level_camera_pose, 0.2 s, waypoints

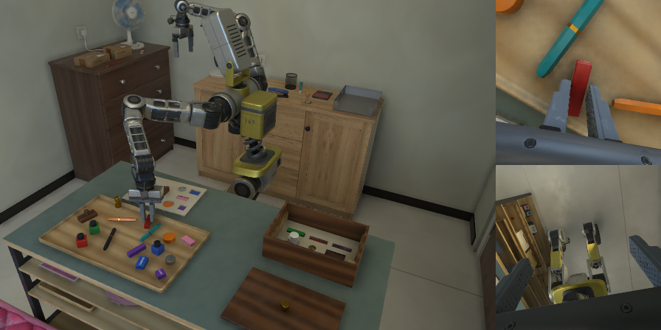R -292 501 1890, 0 100 0, 44 0 90, 110. L -326 886 1094, -1 99 -14, -100 0 4, 19. Base. Camera 1747, 2 51 86, 100 -4 0
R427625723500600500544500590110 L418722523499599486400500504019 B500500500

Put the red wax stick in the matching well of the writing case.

L419722523500599486400500504000
